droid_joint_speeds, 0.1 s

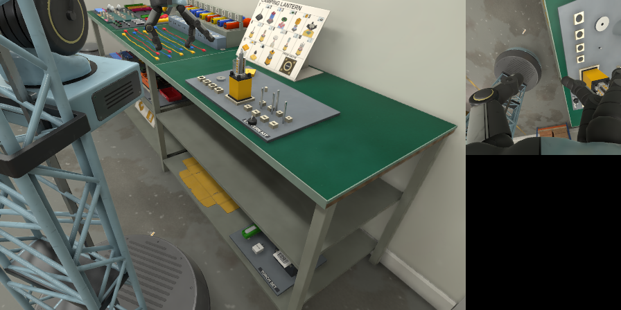R joints -12 19 -8 126 -1 37 60, 545 21 1001, -5 -6 -100, 57 -82 2, 74, tips 0 -51 176, 30 124 157, 0 47 177, -30 125 157. Torso joints 536. Camera -335 -523 1288, 75 27 -60, 36 -93 2

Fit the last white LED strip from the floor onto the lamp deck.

[-0.55, 0.22, 0.01, 0.04, 0.08, -0.09, 0.94, 0.63, 0.000, 0.034, -0.053, 0.000, 0.000, 0.000, 0.000, -0.033, -0.046, 0.000, 0.000, 0.000, 0.000]
